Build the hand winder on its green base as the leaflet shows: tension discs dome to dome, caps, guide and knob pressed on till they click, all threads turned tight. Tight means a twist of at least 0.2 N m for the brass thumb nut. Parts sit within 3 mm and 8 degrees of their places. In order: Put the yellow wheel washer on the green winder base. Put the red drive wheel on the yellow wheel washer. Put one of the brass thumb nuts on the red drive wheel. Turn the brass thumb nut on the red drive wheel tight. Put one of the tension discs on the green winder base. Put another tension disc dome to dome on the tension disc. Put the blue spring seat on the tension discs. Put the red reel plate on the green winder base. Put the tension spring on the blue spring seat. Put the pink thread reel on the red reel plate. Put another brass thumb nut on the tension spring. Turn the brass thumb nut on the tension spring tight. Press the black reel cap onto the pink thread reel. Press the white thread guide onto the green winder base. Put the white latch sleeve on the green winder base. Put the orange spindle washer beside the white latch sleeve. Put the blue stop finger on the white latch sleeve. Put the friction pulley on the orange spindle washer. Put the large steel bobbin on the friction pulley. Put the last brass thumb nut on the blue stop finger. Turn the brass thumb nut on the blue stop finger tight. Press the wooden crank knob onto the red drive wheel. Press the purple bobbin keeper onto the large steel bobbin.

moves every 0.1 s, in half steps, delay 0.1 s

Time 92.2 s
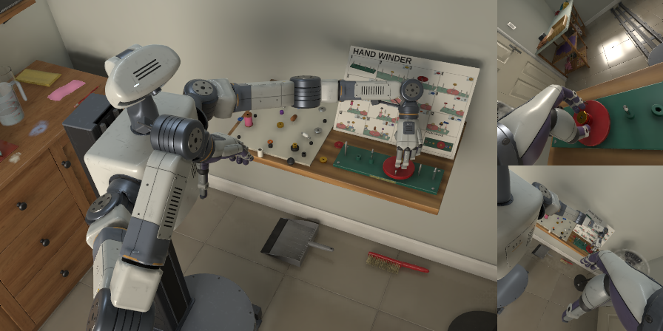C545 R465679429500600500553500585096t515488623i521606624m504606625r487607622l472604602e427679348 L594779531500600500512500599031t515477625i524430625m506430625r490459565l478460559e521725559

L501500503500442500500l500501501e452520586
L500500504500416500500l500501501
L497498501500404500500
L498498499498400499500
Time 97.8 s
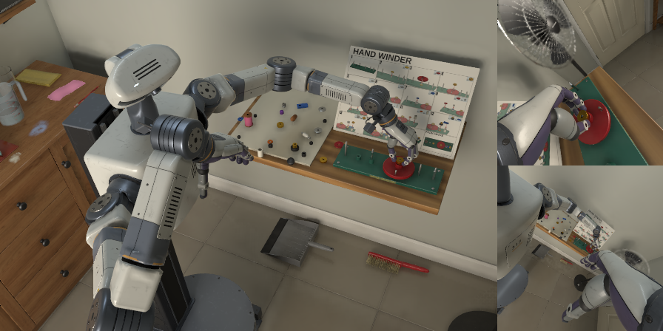C545 R465679429500600500553500585096t515488623i521606624m504606625r487607622l472604602e427679348 L594779532500600500413500549015t518468624i524436626m505439624r490457556l478458551e503726587

L501500498500540500500
L501498498500528500500
hold
hold
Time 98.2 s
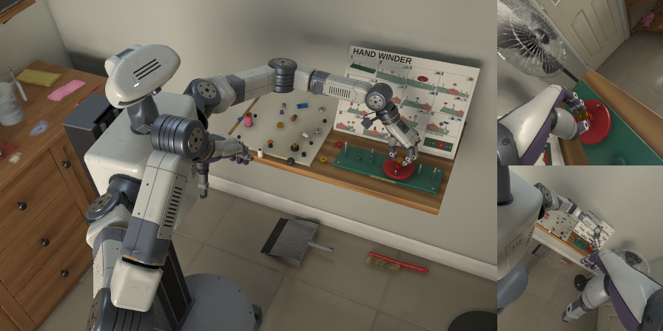C545 R465679429500600500553500585096t515488623i521606624m504606625r487607622l472604602e427679348 L594779532500600500424500565016t519468624i523436626m505439624r490457556l478458551e504727585

Lt494464482
Lt497470487i498518493m500512494
Lt497488496i499507498m500505498
Lt500501500i500499500m500499500
Lt499503500i499497500m500497500
Lt499504500i500495500m500495500
Lt497507500i500493500m501491501r500501502l501502502
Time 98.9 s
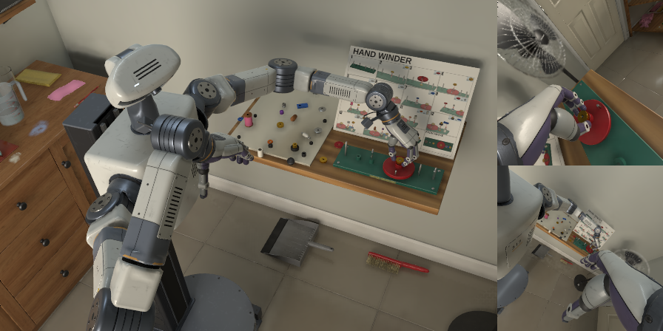C545 R465679429500600500553500585096t515488623i521606624m504606625r487607622l472604602e427679348 L594779531500600500424500565020t520471624i524435626m505437625r490457556l478458551e504727585

Lt496506500i500496500m501491501r500502506l501502506
L499502502t497503500i500499500m501496501r500501504
Lr500503504l500501503
Lr500502504l500500502
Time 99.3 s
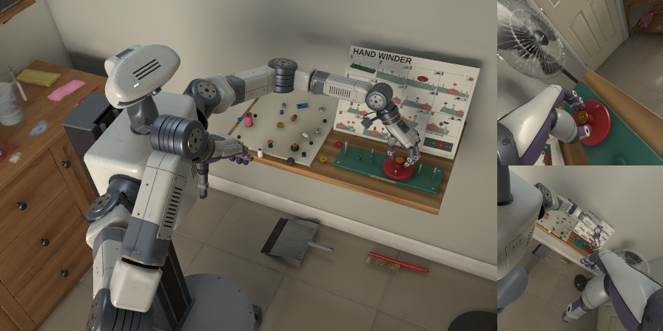C545 R465679429500600500553500585096t515488623i521606624m504606625r487607622l472604602e427679348 L594778531500600500424500566034t516477624i524429626m506428625r490459561l479461556e504727585

Ll500500502
hold
Lr500499501l500500502
Lr500499501
Lr500499501
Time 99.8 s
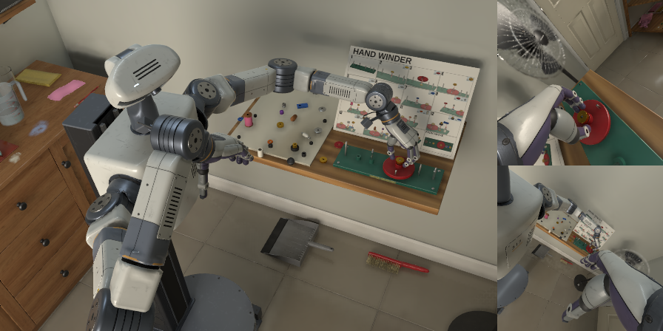C545 R465679429500600500553500585096t515488623i521606624m504606625r487607622l472604602e427679348 L594779531500600500424500566032t516477624i524430626m506429626r490460565l478461559e504727585

hold
L499500502r500500501
hold
L499500502
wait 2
L500482500
L500464500
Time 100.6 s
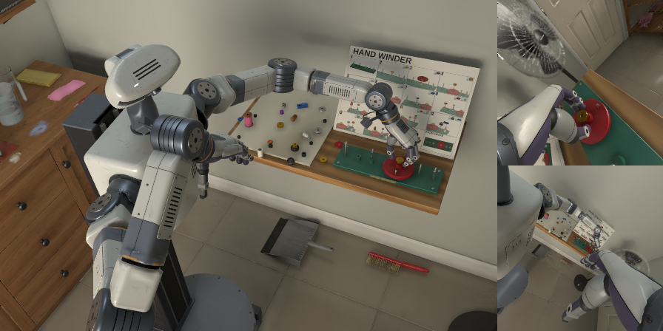C545 R465679429500600500553500585096t515488623i521606624m504606625r487607622l472604602e427679348 L593779532500600500425500566032t516477624i524430626m506429626r490460566l478461560e504727586

L502454501
L500458500
L500474500
L500490500
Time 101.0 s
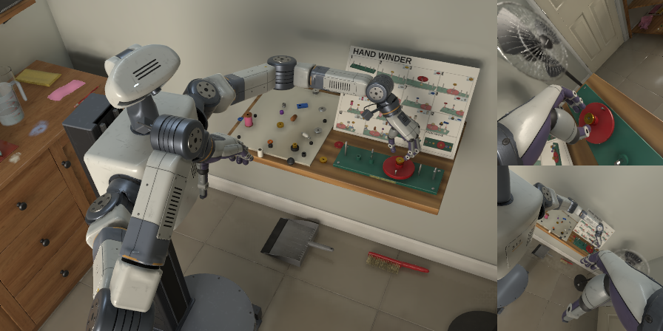C545 R465679429500600500553500585096t515488623i521606624m504606625r487607622l472604602e427679348 L594770532500600500424500566032t516477624i524430626m506429626r490460566l478461560e504725586

hold
hold
Li500498500m500501499
Lt499508502i499490502m499509494
Lt499520502i496477502m499520479
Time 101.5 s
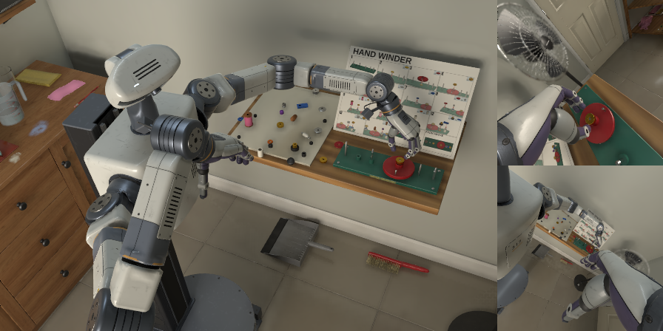C545 R465679429500600500553500585096t515488623i521606624m504606625r487607622l472604602e427679348 L594770532500600500424500566033t515477624i524429626m506430625r490460566l478461560e504724586

Lt500530499i494473499m500525461
Lt500527497i493476496m500516459
Lm501505475
Lt500507498m501502491
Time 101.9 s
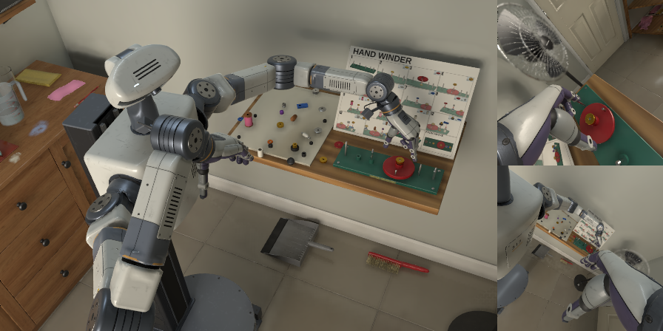C545 R465679429500600500553500585096t515488623i521606624m504606625r487607622l472604602e427679348 L594770532500600500424500566068t515510624i516398625m506456579r490460566l478461560e504724586

Lm500501495
hold
hold
hold
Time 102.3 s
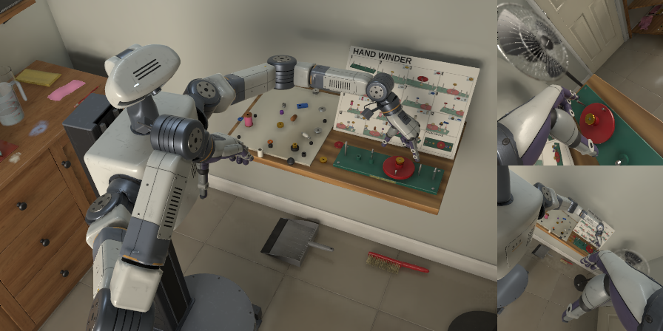C545 R465679429500600500553500585096t515488623i521606624m504606625r487607622l472604602e427679348 L594770532500600500424500566070t515512623i516396624m506457574r490460566l478461560e504724586

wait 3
L485498512501500498500
L468498528t500490501i499505501
L450498546504500497500t500484500i499512501
L435500557504502497500t500484498i500512501
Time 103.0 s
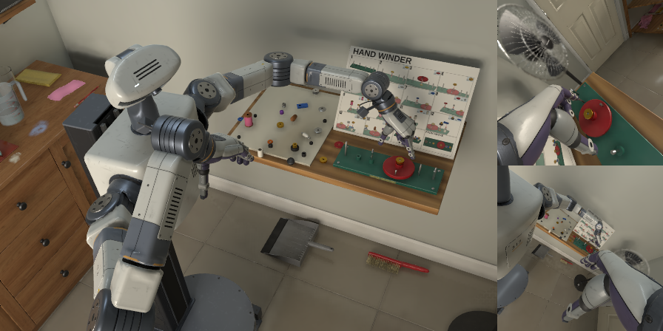C545 R465679429500600500553500585096t515488623i521606624m504606625r487607622l472604602e427679348 L588770537501600501424500566058t515503624i515403626m506457574r490460566l478461560e499722592

L423502569504502497500t500488492i500507499
L416502578504502497500t501487484i500508490
L409502586504502497500i500510485
L405504591504502497500t501490490i501510483
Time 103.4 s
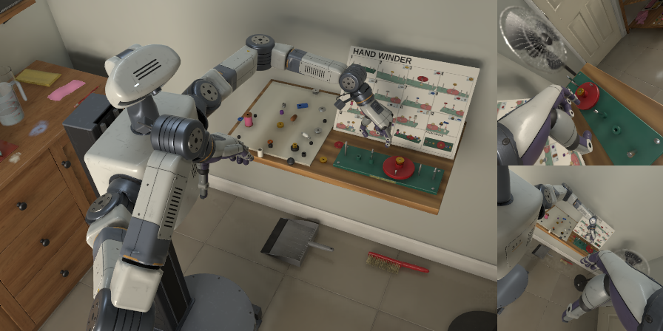C545 R465679429500600500553500585096t515488623i521606624m504606625r487607622l472604602e427679348 L575770549503600504425500566036t516487613i515415621m506457574r490460566l478461560e487714602

L402506596t500496496i502509490
L402508601503500499500t500496499i501503496e407400525
L405510604i500504500e409422517
L408512606t500496499i500504499m500500499r500500499l501500499
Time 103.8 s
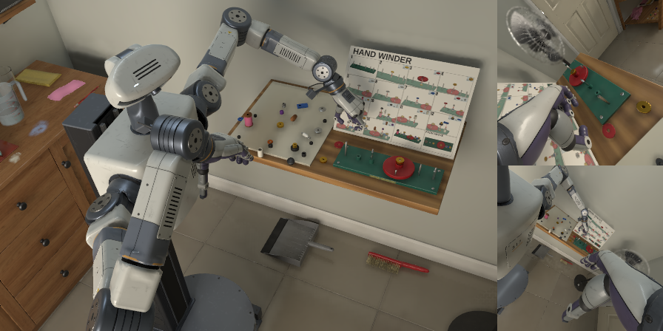C545 R465679429500600500553500585096t515488623i521606624m504606625r487607622l472604602e427679348 L556771569505600506426500567025t516481607i516425608m506457574r490460566l478461560e469693610

L416516608t500499500i500502500m500499500r499500500l501500500
L425520608t500495499i501506498m500500499r500500499l500500499
L439522603496500503500t500502500i500500501m500500501r500500501l500500501
L449524600496500504500t500501500
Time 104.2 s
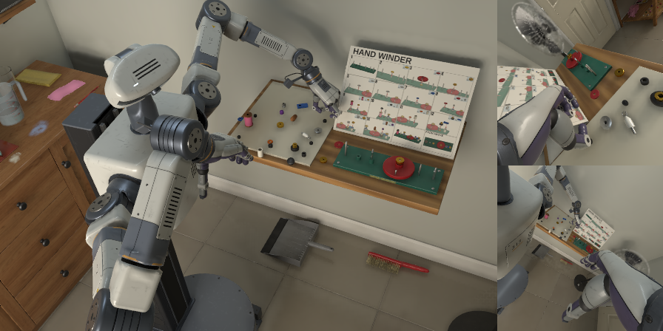C545 R465679429500600500553500585096t515488623i521606624m504606625r487607622l472604602e427679348 L540774590505600506425500566019t516477606i517430607m506456574r490460566l479461559e452686612

L468528594493500505500
L484530586492498507500
L504532576491496509500
L516534566493494510500
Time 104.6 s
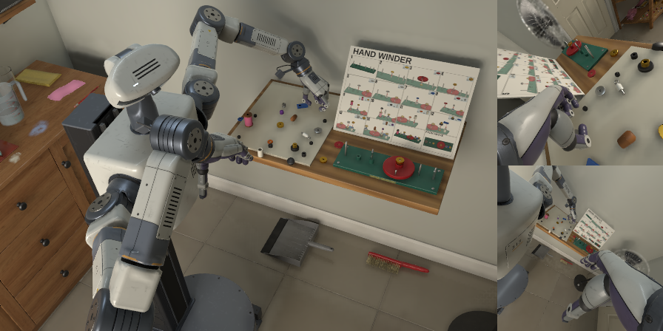C545 R465679429500600500553500585096t515488623i521606624m504606625r487607622l472604602e427679348 L534780608501600500425501566021t516479606i517428608m506457575r490460567l479461560e447692614

L529534553491494509500e547544499
L533530541492494507500
L531522527495494506500
L523516516
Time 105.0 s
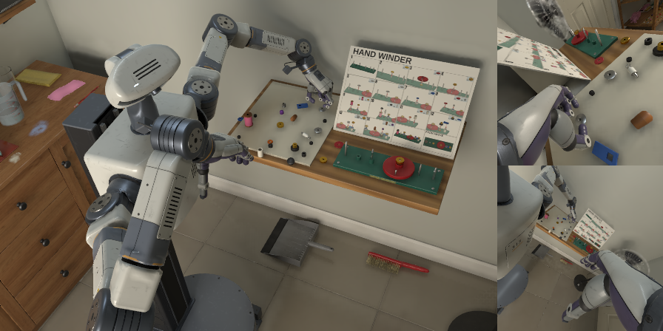C545 R465679429500600500553500585096t515488623i521606624m504606625r487607622l472604602e427679348 L539786617496600494422501563021t516479606i517428608m506457575r490460567l479461560e456700614

L512508506499498502500
hold
L500500500
hold
hold
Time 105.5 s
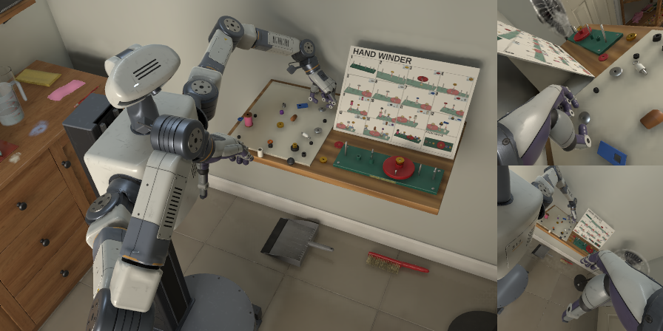C545 R465679429500600500553500585096t515488623i521606624m504606625r487607622l472604602e427679348 L541787619495600493421500561021t516479606i517428608m506457575r490460567l479461560e461702613

hold
L501510498
L503520499
L503526499
L502522501
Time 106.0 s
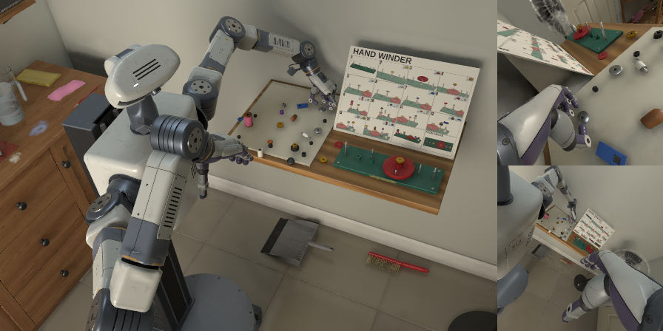C545 R465679429500600500553500585096t515488623i521606624m504606625r487607622l472604602e427679348 L542790618495600493421500561021t516479606i517428608m506457575r490460567l479461560e462702613

L500516500500498500500
L500510500
hold
Li500499500
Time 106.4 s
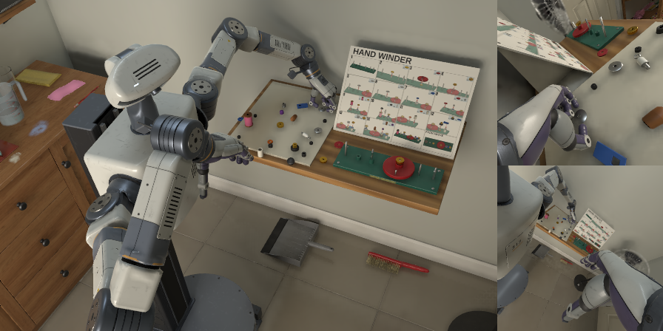C545 R465679429500600500553500585096t515488623i521606624m504606625r487607622l472604602e427679348 L542793618495600493421500561021t516479606i517428608m506457575r490460567l479461560e463703612

hold
Lt501495500i501505500
hold
hold
Li500505500
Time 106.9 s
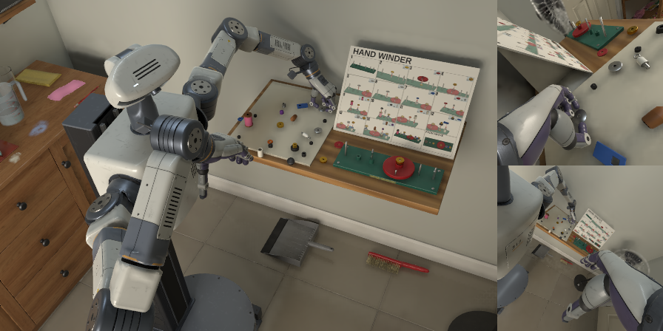C545 R465679429500600500553500585096t515488623i521606624m504606625r487607622l472604602e427679348 L542793618495600493421500561016t517475606i518432607m506457575r490460567l479461560e463703612

Lt500498500
Lt500503500i500505500
Lt500501500i500501500m500500499r500500499l500500499
Lt500497499i500503499m500500497r500500497l500500498
Lt500494499l501500497
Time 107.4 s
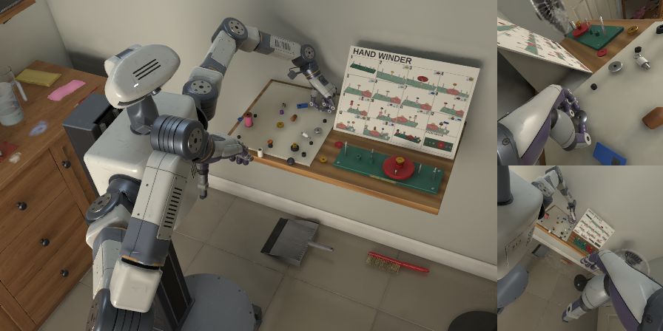C545 R465679429500600500553500585096t515488623i521606624m504606625r487607622l472604602e427679348 L542793618495600493421500561015t517476606i518436608m506457574r490460566l479461560e463703612

Lm500500497r500500497
Lt500495498i501506498m500500497r500500497l501499497
Lm500500497r500500497
Lm500500497r500500497l500500498
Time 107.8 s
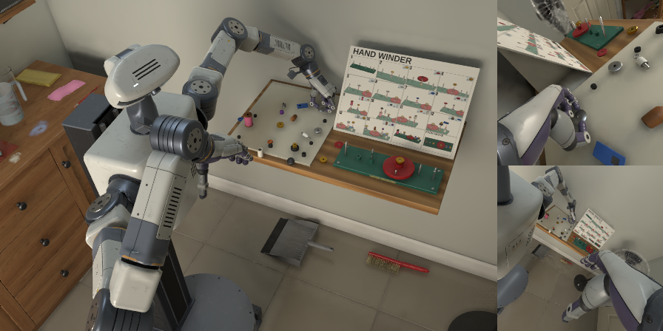C545 R465679429500600500553500585096t515488623i521606624m504606625r487607622l472604602e427679348 L542793618495600493421500561013t517474606i517434608m506457570r490460562l479460556e463703613

Lm501500497r500500497l500500498
hold
L500500500m500500497r500499497l500499498
L500490500
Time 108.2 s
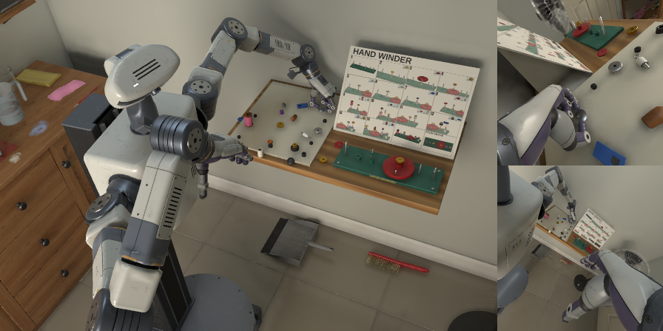C545 R465679429500600500553500585096t515488623i521606624m504606625r487607622l472604602e427679348 L542793618495600493421500561013t517474607i517434608m507457567r490460559l479460554e463703612

L497476496
L484458483504502497500m500499498r500499499l500499498
L468448466507502495500
L462440443509502491500
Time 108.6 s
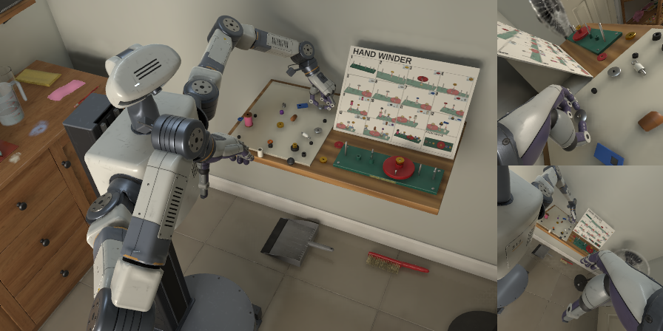C545 R465679429500600500553500585096t515488623i521606624m504606625r487607622l472604602e427679348 L540787616496600494421500561013t517473606i517434608m506456564r490459557l478459552e460701613

L468438426509502491500m500499499r499499499
L488442409506502492500
L509448397503502495500
L535454386
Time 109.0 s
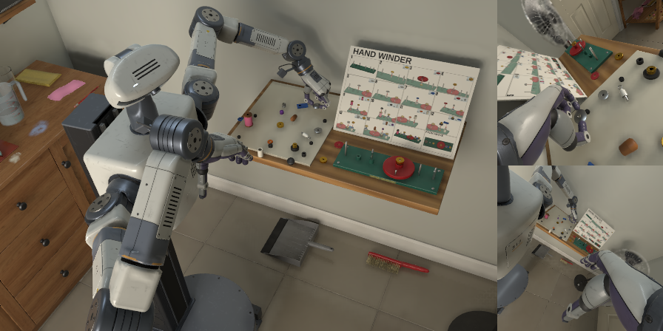C545 R465679429500600500553500585096t515488623i521606624m504606625r487607622l472604602e427679348 L535775601502600500422501562014t517473606i517434608m506455563r490458556l478458551e446692614

L553460381
L568468378496500500500
L577476378495500502500
L584486379492498503500
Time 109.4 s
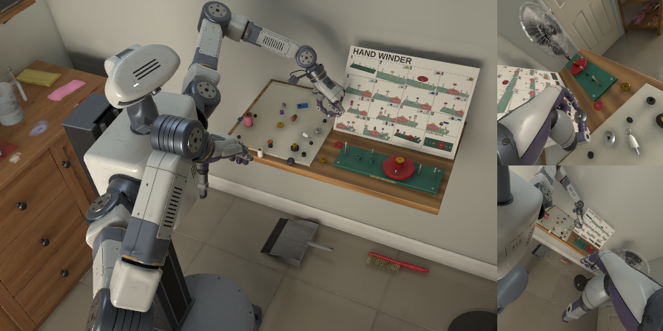C545 R465679429500600500553500585096t515488623i521606624m504606625r487607622l472604602e427679348 L546768578502600499422502563014t517473606i517434608m506455563r490458556l478458551e453688613

L586494382492498503500
L586504391492498503500
L584512401492498503500
L572524415494498504500
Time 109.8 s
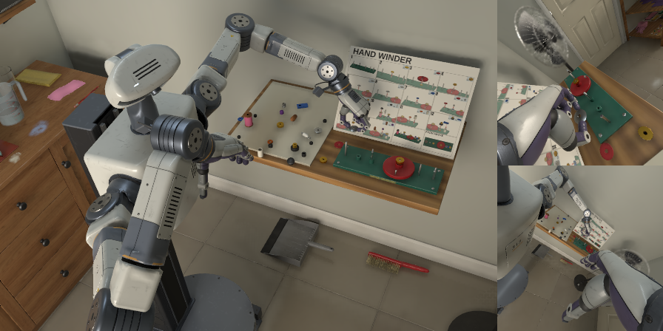C545 R465679429500600500553500585096t515488623i521606624m504606625r487607622l472604602e427679348 L563767555499600494422503562014t517473606i517434608m506455563r490458556l478458551e471698610

L558530429495498502500
L538534452
L521532472498500499500
L507520490498500499500
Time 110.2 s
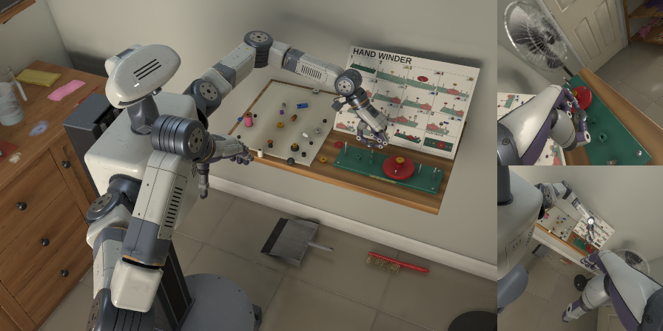C545 R465679429500600500553500585096t515488623i521606624m504606625r487607622l472604602e427679348 L573773543498600491421504561014t517473606i517434608m506455563r490458556l478458551e485712604

L502508496
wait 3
L500500500
L503502499
L503504499t499497499r500499500
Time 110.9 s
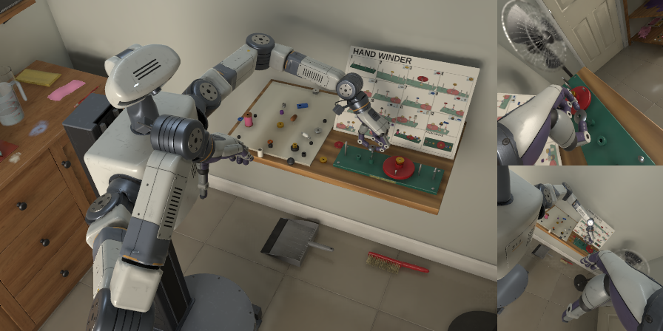C545 R465679429500600500553500585096t515488623i521606624m504606625r487607622l472604602e427679348 L574775542498600490421504561014t517473606i517434608m506455563r490458556l478458551e487713602

L503506499
L502506501
L500508500
L500508500
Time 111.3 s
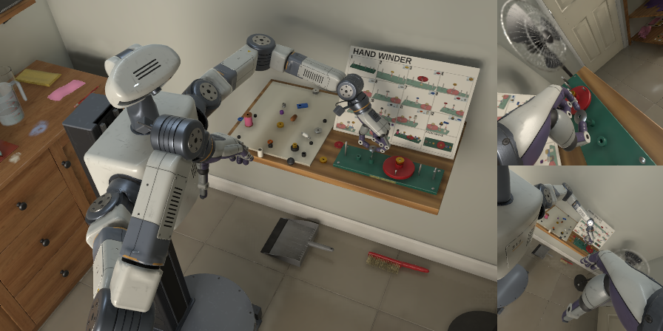C545 R465679429500600500553500585096t515488623i521606624m504606625r487607622l472604602e427679348 L574776542498600490421504561014t517474607i517434608m506455563r490457556l478458551e487714602

L500508500502500501500
L500508500
L498510499
L498512499
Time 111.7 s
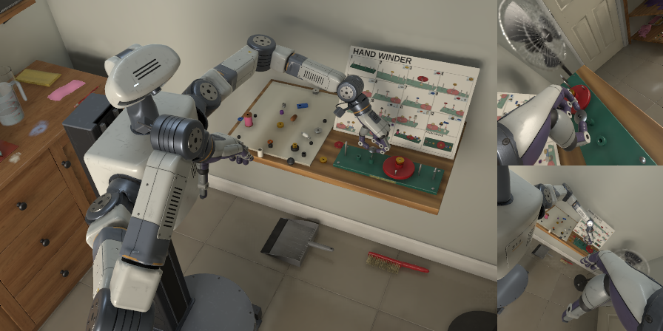C545 R465679429500600500553500585096t515488623i521606624m504606625r487607622l472604602e427679348 L574777542498600491421504561014t517474607i517434608m506455563r490457556l478458551e488714602

L500514500
L500514500
L500514500
L500512500
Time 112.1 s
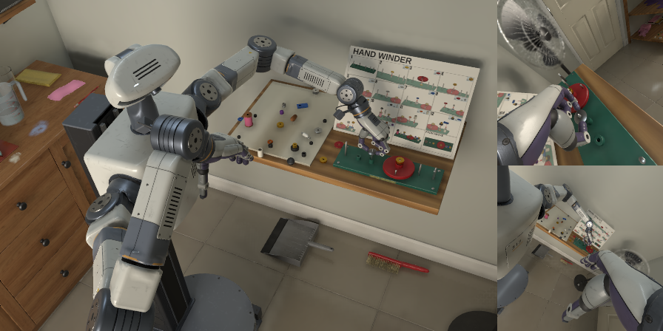C545 R465679429500600500553500585096t515488623i521606624m504606625r487607622l472604602e427679348 L574780542498600491421504561014t517474607i517434608m506455563r490457556l478458551e488715602

L500512500
L500512500
L500512500
L499512502
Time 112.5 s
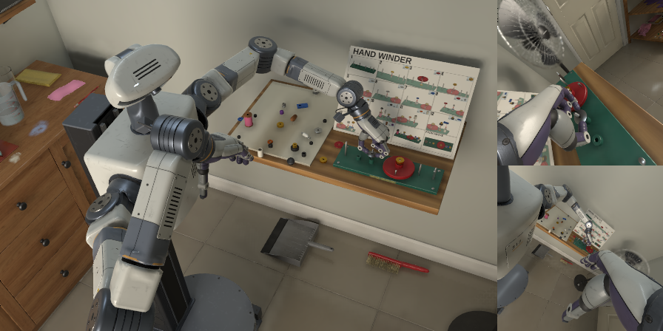C545 R465679429500600500553500585096t515488623i521606624m504606625r487607622l472604602e427679348 L574783541498600491421504561014t517474607i517434608m506455563r490457556l478458551e488716601

L499512502
L500514500
L500514500
L500512500
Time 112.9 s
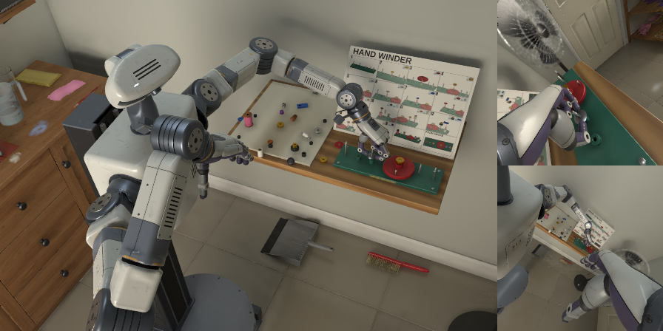C545 R465679429500600500553500585096t515488623i521606624m504606625r487607622l472604602e427679348 L574785542498600491421504561014t517474607i517434608m506455563r490457556l478458551e488717601

L500508500
L500506500i501505498
Lt500499499i500501499
Lt500501500i500499500
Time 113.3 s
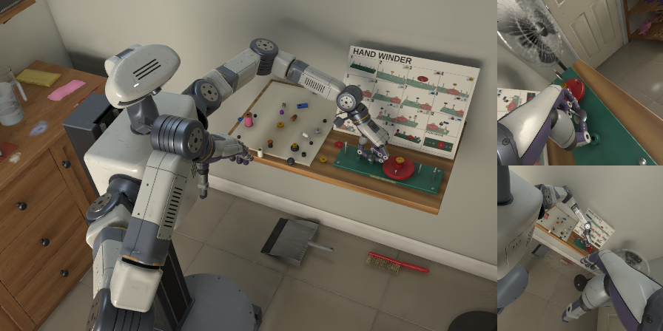C545 R465679429500600500553500585096t515488623i521606624m504606625r487607622l472604602e427679348 L574787542498600491421504561014t517474607i517434608m506455563r490457556l478458551e489717601

L500502500t500504501i500496500
Lt499506501i499495500
Lt499503500m500501504r500502502l500501501
Lt500500499m500501506r500501504l501502505
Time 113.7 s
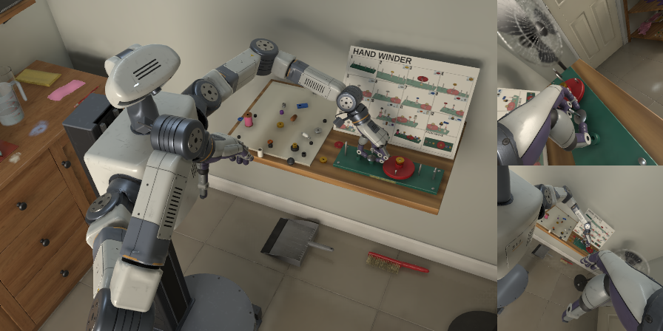C545 R465679429500600500553500585096t515488623i521606624m504606625r487607622l472604602e427679348 L574787542498600491421504561019t517477608i517431608m506455563r490457556l478458551e489717601

Lm500500506r500503505l500501504
Lm500500506r500501506l500501503
Lm500500505l500500502
Lm500501504r500499503
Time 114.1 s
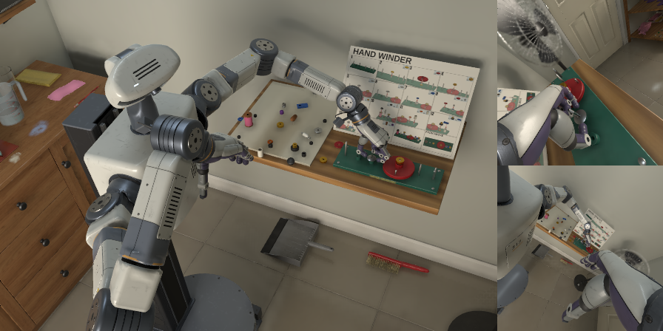C545 R465679429500600500553500585096t515488623i521606624m504606625r487607622l472604602e427679348 L574787542498600491421504561020t517477607i517429608m506456570r490460562l478460555e489717601

Lm500501503r500500502l501500502
Lr500500502
Lm500500501l500500502
L500492500l500500502
L500480500
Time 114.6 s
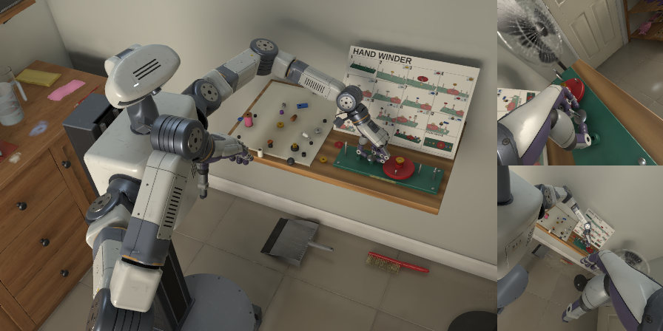C545 R465679429500600500553500585096t515488623i521606624m504606625r487607622l472604602e427679348 L574787542498600491421504561019t517477607i517429608m506457574r490460566l478460558e489717601

L500458500
L500438500
L488432514500498500500
L470438537499496502500t500501500
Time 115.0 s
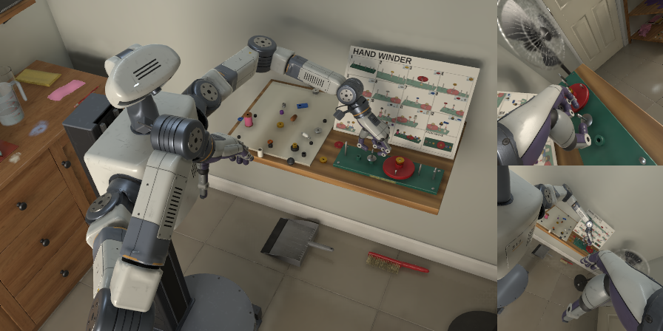C545 R465679429500600500553500585096t515488623i521606624m504606625r487607622l472604602e427679348 L574778542498600491421504561019t517477607i517429608m506457575r490460566l478460559e488715602

L446456562499492502500t500502500i500498499
L430478581501490503500
L417502593501490503500
L411522596501490503500e417422523
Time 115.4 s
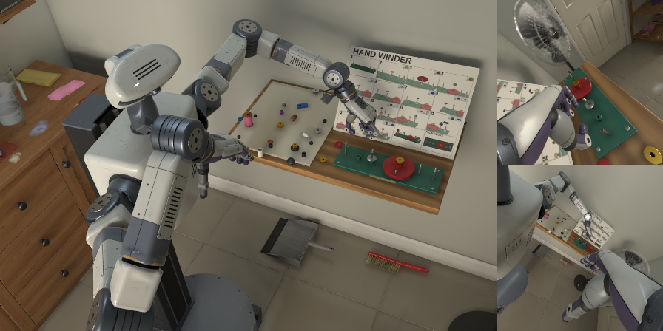C545 R465679429500600500553500585096t515488623i521606624m504606625r487607622l472604602e427679348 L563771555497600491418503557022t517479607i517427607m506457575r490460566l478460559e477703608

L407538599501490503500e420436516
L408546597501490503500
L416548592501490503500
L424550580501490503500
